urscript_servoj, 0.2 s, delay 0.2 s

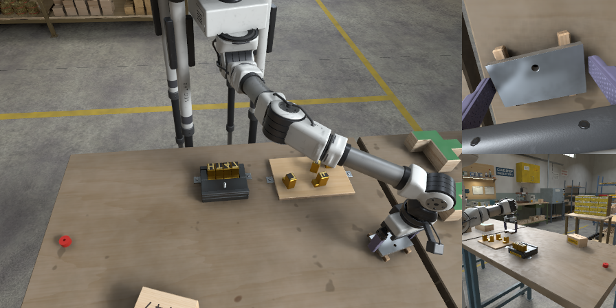R joints 8 97 -101 52 -78 86 45, 886 201 886, 0 0 -100, -5 -100 0, 110. Torso joints 611. Base. Camera 1070 -355 1623, -62 26 -74, 36 93 3
servoj([0.1445, 1.6920, -1.7601, 0.9110, -1.3594, 1.5001, 0.7927])
rq_move(0)
set_torso([0.611])
set_base([0.000, 0.000, 0.0000])

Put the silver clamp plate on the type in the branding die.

servoj([0.1448, 1.6932, -1.7595, 0.9113, -1.3589, 1.5014, 0.7928])
rq_move(93)
set_base([0.000, 0.000, 0.0001])
